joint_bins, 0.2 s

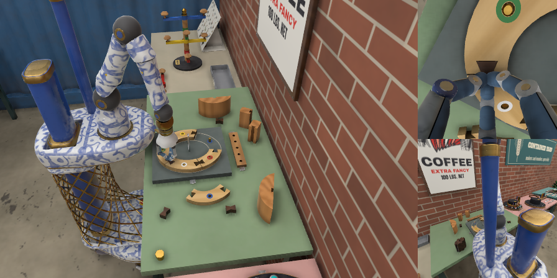R joints 19 21 -12 145 17 15 -53, 291 -133 69, 0 0 -100, 99 12 0, 0, tips 0 -7 146, 6 3 147, -5 3 147. Torso joints 583. Base. Camera 355 -1145 1068, 8 74 -67, 99 -13 -2

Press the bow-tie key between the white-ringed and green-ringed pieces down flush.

118 116 111 125 122 144 148 0 128 125 129 131 130 130 125 130 130 128 128 128 128
